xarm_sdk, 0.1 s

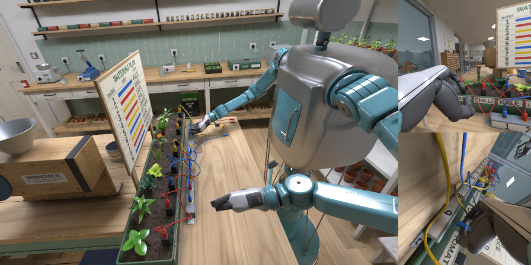R 549 -257 65, 93 -20 -29, 21 98 0, 2, tips 17 34 107, 19 57 108, 6 45 62. L 443 334 171, 63 -43 -65, -76 -50 -41, 12, tips 17 -28 106, 17 -66 108, 6 -44 74. Base. Camera 481 696 652, 1 -84 -54, -100 3 -7
right.set_servo_cartesian([548.9, -257.4, 65.4, 180.0, 73.0, 167.8])
right.set_gripper_position(19)
right.move_thumb(17.4, 33.8, 106.7)
right.move_index(18.7, 56.5, 108.5)
right.move_middle(6.2, 45.3, 62.3)
left.set_servo_cartesian([442.8, 333.9, 170.6, -147.7, -40.1, -78.7])
left.set_gripper_position(106)
left.move_thumb(17.2, -27.9, 106.3)
left.move_index(17.4, -65.7, 107.7)
left.move_middle(6.0, -43.9, 73.9)
base.move(0.0, 0.0, 0.0)

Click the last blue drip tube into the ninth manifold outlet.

right.set_servo_cartesian([548.9, -258.4, 59.4, 180.1, 73.0, 167.8])
right.set_gripper_position(0)
right.move_thumb(19.4, 48.8, 98.7)
right.move_index(21.7, 42.6, 99.5)
right.move_middle(6.2, 45.3, 63.1)
left.set_servo_cartesian([443.2, 334.0, 170.4, -147.8, -40.1, -78.7])
left.set_gripper_position(110)
left.move_thumb(16.8, -27.3, 106.4)
left.move_index(17.1, -65.7, 107.6)
left.move_middle(5.7, -44.0, 73.2)
base.move(0.0, 0.3, 0.0)
